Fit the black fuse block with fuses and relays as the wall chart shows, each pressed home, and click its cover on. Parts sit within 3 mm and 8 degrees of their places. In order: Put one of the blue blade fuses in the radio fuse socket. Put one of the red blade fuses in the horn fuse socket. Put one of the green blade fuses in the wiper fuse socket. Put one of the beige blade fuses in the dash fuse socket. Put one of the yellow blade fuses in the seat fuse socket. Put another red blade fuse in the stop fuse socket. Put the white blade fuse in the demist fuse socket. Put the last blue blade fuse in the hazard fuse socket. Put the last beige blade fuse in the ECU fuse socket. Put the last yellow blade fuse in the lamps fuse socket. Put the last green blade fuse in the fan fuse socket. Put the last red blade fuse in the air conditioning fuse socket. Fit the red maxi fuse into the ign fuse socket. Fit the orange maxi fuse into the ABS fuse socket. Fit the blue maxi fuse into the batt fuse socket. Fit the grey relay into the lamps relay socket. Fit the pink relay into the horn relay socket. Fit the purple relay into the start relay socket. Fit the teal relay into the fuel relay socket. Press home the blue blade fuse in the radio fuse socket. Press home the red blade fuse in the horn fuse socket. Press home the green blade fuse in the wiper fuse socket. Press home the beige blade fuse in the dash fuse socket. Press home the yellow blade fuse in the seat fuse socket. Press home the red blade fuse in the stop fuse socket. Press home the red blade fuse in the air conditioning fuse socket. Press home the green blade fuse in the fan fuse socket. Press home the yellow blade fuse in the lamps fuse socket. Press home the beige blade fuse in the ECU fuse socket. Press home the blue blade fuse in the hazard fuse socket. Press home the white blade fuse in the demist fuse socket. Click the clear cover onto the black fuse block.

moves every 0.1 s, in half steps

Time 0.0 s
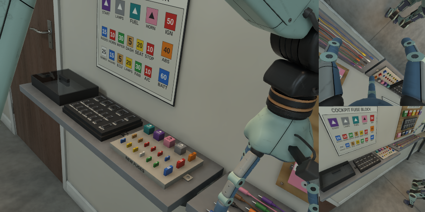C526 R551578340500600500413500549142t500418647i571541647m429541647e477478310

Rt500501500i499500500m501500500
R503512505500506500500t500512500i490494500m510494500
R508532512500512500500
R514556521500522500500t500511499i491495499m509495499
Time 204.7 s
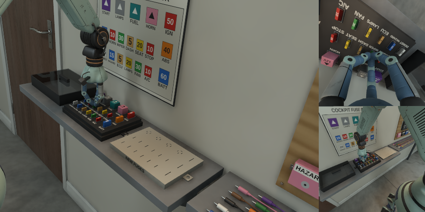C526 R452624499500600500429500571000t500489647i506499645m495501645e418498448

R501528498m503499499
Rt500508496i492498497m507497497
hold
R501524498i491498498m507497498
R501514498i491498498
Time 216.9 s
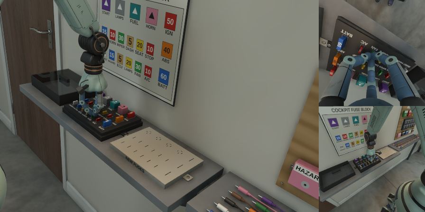C526 R455623479500600500429500571000t500490647i506500646m494501646e418492438

R498484499t500494500i508507501m492506501
R500494500t500494500i508507501m492506501
hold
R498500503t500505500i497499501m503499501
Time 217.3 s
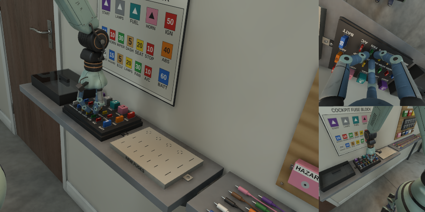C526 R455621479500600500429500571014t500484647i513507646m487507646e418491437

R487496513t500505500i496498500m504498500
R477494523t500505500i495498500
R474496526t500505500i494497500m505497500
R478500521t500505500m505498500
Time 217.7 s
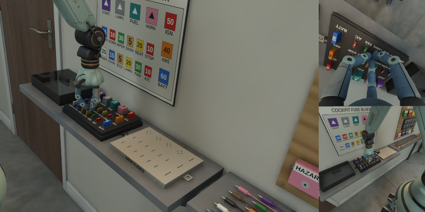C526 R451620483500600500429500571004t500490647i509505647m491505647e416491439

R488504511t500505500i495497500m505498500
R496508502t500503499i496498498m504498498
R500508500t500505497i493496496m506496496
R500506500t500506497m507496496
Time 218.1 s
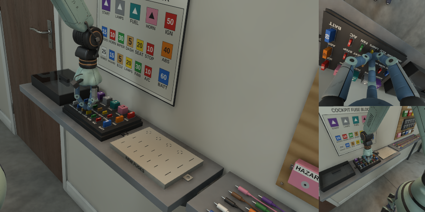C526 R449621484500600500429500571000t500493647i506504648m493504647e415491440

hold
hold
hold
R500506500
R500510500
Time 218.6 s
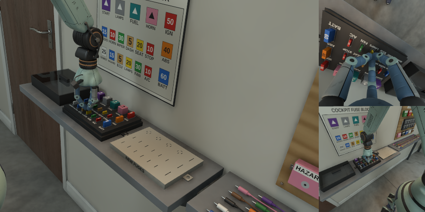C526 R449622484500600500429500571000t500493647i506504648m493504647e416492440

R500512500
R500514500
R500520500t500505498m506497497
R501526498m505497497
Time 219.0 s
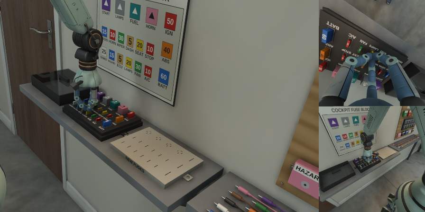C526 R449623485500600500429500571000t500493647i506503647m494503646e416492441

R501530498t500504497
R501528498m505498498
Rt500508496i491496496m509496496
R501528498t500511495i487494494m512494494
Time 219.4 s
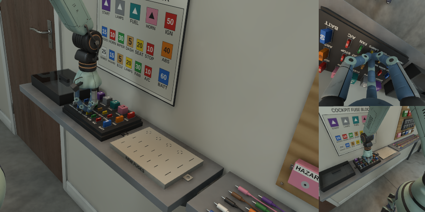C526 R449624485500600500429500571000t500492647i506502645m494502645e417493441

hold
Rt500512495
R501526498m512494494
R501514498
R500500500t500511494
R493492505
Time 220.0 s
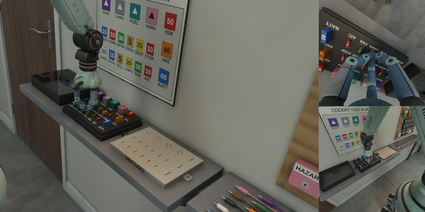C526 R449623485500600500429500571000t500493647i506503647m494503647e416492441

R487484513m513493493
R477486523i487492492
R469496529
R478506521
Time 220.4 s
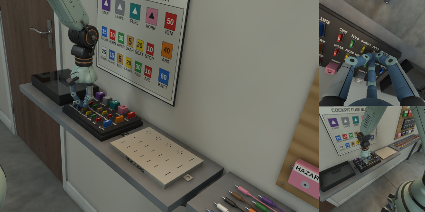C526 R444621489500600500429500570000t500493647i506503647m494503647e414492442

R493512509
R500514500
R501514498t500505498i494497497m505497497
R500518497
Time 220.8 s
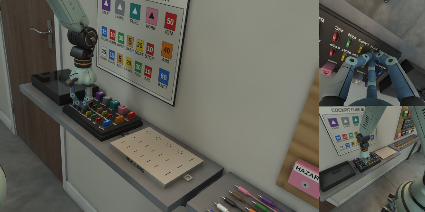C526 R443623490500600500429500571000t500492648i506503647m494503647e414493443

R501524498t500505497
R501526498t500505497i495497497
R501528498t500508495i491496495m509496495
Rt500511494i488494493m512494493
R502528497
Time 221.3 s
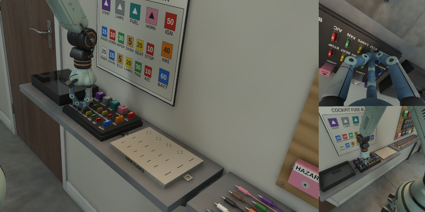C526 R443624490500600500429500571000t500492647i506502645m494502645e414493444

Rt500512495i487494494
hold
R501524498
R501514498m512494494
R500500500
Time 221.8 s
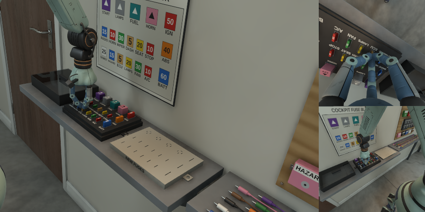C526 R443624490500600500429500571000t500493648i505503646m494503646e414493444

R493492505t500511494
R486484512
R475486521
R470496528
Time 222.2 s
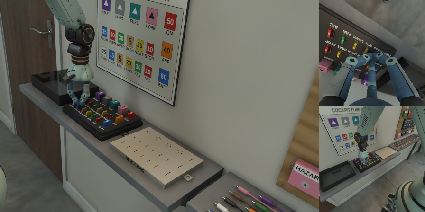C526 R439621493500600500429500571000t500493647i506503647m494503647e412492443

R481506521
R493512509
R500514500
R501514498t500508496i490494495m509495495
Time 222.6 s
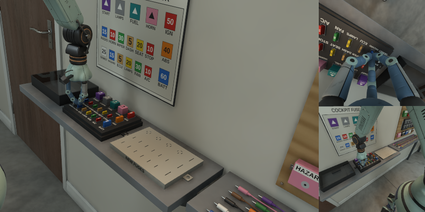C526 R438623495500600500429500571000t500493647i505503647m494503646e411493445

R501520498t500504497i494497497m505497497
R501526498i495498497
R501528498t500507496i493497496m506497497
R501528498t500511495i489495494m510495495
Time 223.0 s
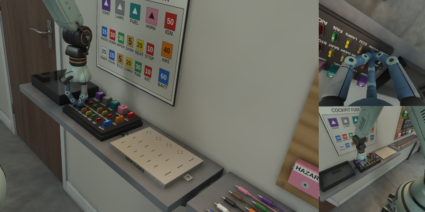C526 R438624496500600500429500571000t500492647i506502645m494502645e412494446

Rt500512494i487494494m512494494
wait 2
R502514497
R501500498
R495490503
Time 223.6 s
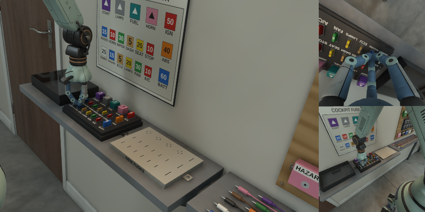C526 R438623495500600500429500571000t500492647i505503646m494502646e412494446

R487484513m513494493
R476488524
R469498529
R479506519
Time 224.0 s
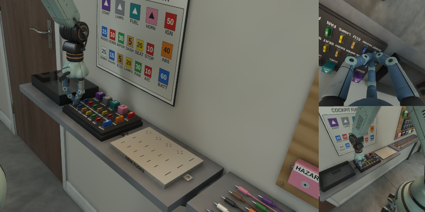C526 R433621500500600500429500571000t500492647i505503647m494503647e409493447

R494510508i487493492
R500512500
R500514500t500506498i494497498m505498498
R500520500t500505498i495497498
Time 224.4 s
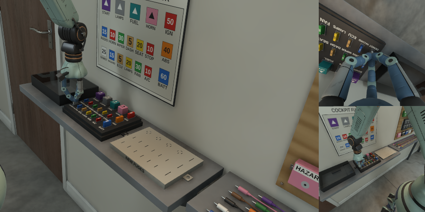C526 R432623501500600500429500571000t500492648i506502647m494502646e409494448

R501526498i495498497m504498498
R502530497t500509495i491496495m508496496
R501530498t500512493i487494492m511494493
Ri487494494
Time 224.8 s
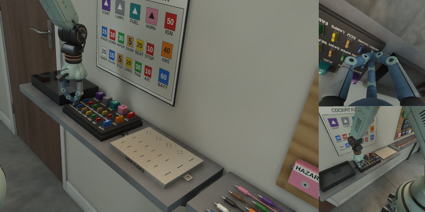C526 R432624501500600501429500571000t500492648i506501645m494501645e410495449

Rt500512494m512495494
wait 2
R502510497t500521488i478489485m522489485
R502496497t500526483i472486478m528486478
R501490498t500515489i482491486m518491486
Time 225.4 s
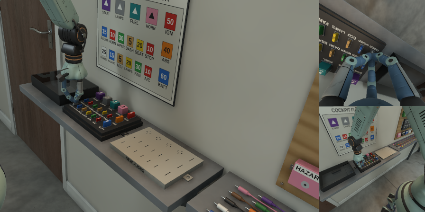C526 R432623501500600500429500571000t500493647i505502646m495502646e409495448

R499486502500502500500t500495497i502502497m498502497
R495488509500510500500t500481500i517510501m483511501
R489490520500518500500t500481501i518512502m482512502
R485490532500528500500
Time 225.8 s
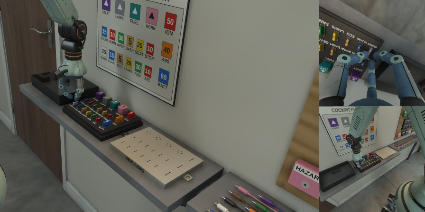C526 R431621503500600500434500575023t500478646i516509646m484509646e408494448

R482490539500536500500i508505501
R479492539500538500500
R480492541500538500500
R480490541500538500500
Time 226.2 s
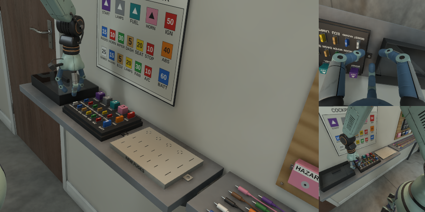C526 R427619511500600499458501591039t500473647i524514647m476514647e407496451

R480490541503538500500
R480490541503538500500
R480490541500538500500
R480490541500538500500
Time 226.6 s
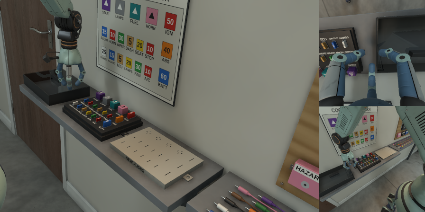C526 R423616520500600500485500599039t500473647i524514647m476514647e405498455

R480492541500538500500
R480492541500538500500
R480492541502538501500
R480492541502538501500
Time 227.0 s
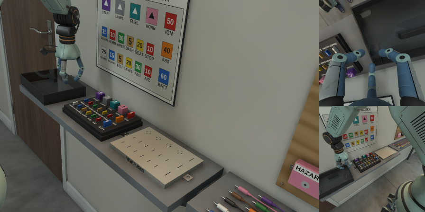C526 R418614529500600500513500599039t500473647i524514647m476514647e403501459

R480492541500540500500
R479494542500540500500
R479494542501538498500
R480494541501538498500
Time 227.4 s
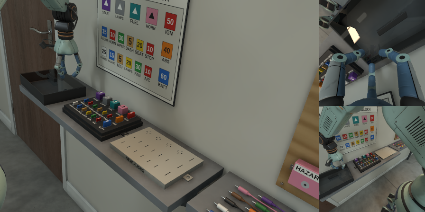C526 R414613538500600500541500591039t500473647i524514647m476514647e401506464

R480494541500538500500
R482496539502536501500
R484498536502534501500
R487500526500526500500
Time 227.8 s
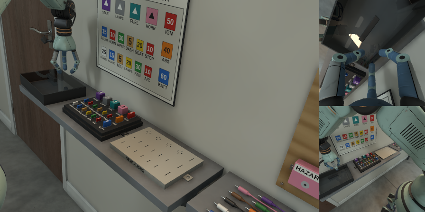C526 R410612546500600500565500576039t500473647i524514647m476514647e399511468

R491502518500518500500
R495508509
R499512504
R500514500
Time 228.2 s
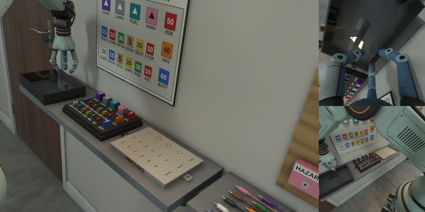C526 R409613549500600500571500571039t500473647i524514647m476514647e398513470

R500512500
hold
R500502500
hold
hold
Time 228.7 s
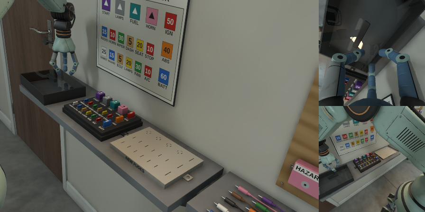C526 R409615549500600500570500571039t500473647i524514647m476514647e399514471

R473498496500504500500
R446496490500506500500
R442494489501506498500
R452494490500506500500
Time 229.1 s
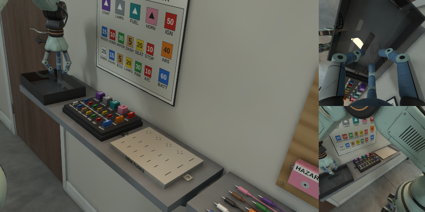C526 R400614547500600500573500569039t500473647i524514647m476514647e395511470

R473500496
R492506501
R499508502
R500506500
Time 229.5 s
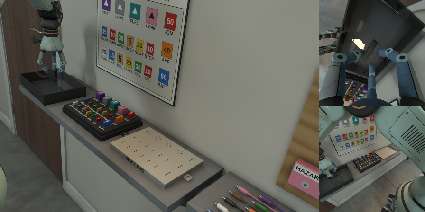C526 R396615547500600500574500567039t500473647i524514647m476514647e393511470

hold
hold
hold
R500512500
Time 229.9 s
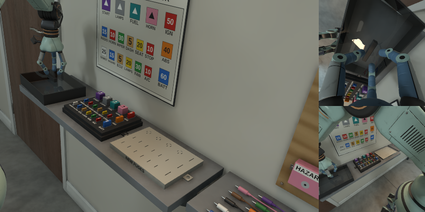C526 R396615547500600500574500567039t500473647i524514647m476514647e393511470

R498524499
R498528499
R499524502t500506500i495497500m505497500
R500516500
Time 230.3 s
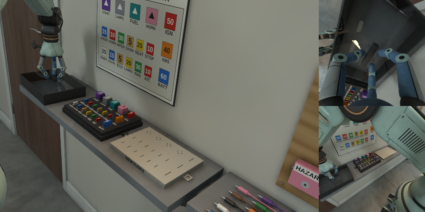C526 R396621547500600500574500567035t500475647i522513647m478513647e393514471

R500508500t500506500i495497500m505497500
Rt500506500i495497500m505497500
Rt500501500i495497500m505497500
R500500500i495497499m505497499
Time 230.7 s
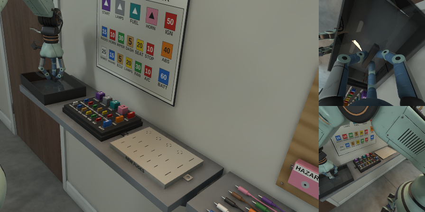C526 R396621547500600500574500567022t500480647i516509647m484509647e393514472

Ri495497499m505497499
Ri495497500m505497500
hold
Ri495497500m502499500
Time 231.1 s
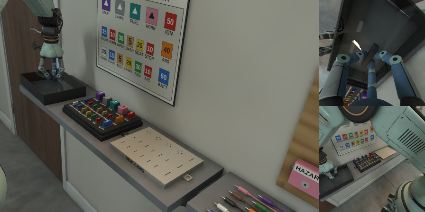C526 R396621547500600500574500567017t500479647i512507647m488507647e393514472

Ri494497499m500500499
Ri494496499
Ri494496499
Rt500502499i496497499
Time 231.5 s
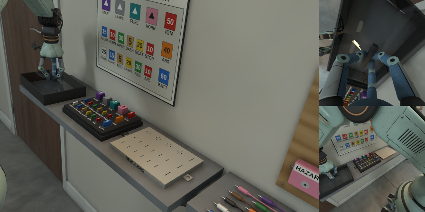C526 R396621547500600500574500567015t500478647i508506648m488507646e393514472

Rt500516493i482489487m517490490
Rt500529483i468481470m531482474
R500494500t500537475i462476455m537478461
R500486500i464476458m534479465
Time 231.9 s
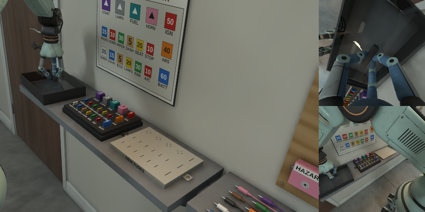C526 R396621547500600500574500567006t500482646i504505645m494505643e393514471

R500476500m534479464
R502468497t500534477m534479465
R516456487i466476459
R532446472
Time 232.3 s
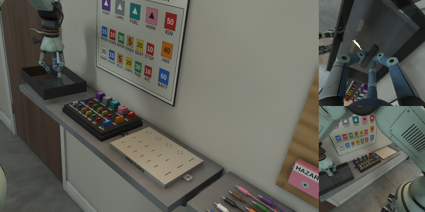C526 R398613545500600500574500568006t500482646i504505645m494505643e394510469

R551444456
R564448446500498500500
R568468444
R566488446
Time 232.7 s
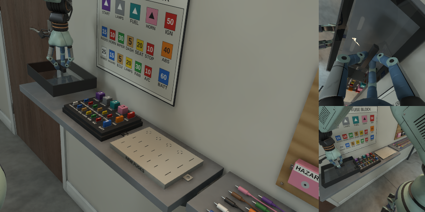C526 R412605534500600501573500568006t500482646i504505645m494505643e399500459

R566498446
R568498444498498499500
R566498443
R566498443
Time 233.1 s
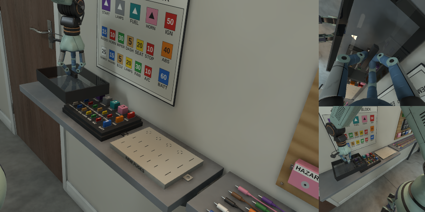C526 R427605521500600500573500569006t500482646i504505645m494505643e404495452

R565498444500498500500
R566498446
R568496444
R568496444498498499500
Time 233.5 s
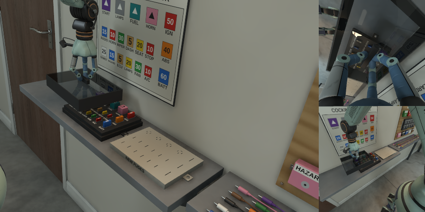C526 R441604509500600501572500570006t500482646i504505645m494505643e409492445

R565498444
R565498444i466475460
R564498446
R559496452500498500500
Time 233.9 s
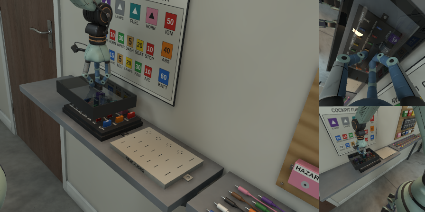C526 R455604498500600501571500570006t500482646i504505645m494505643e414491440

R546496462
R531498474
R513504487
R502510497
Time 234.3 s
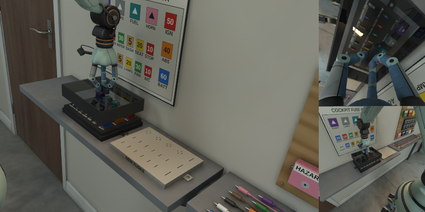C526 R461605493500600501571500571006t500482646i504505645m494505643e416490438

R500510500
R500508500
hold
hold
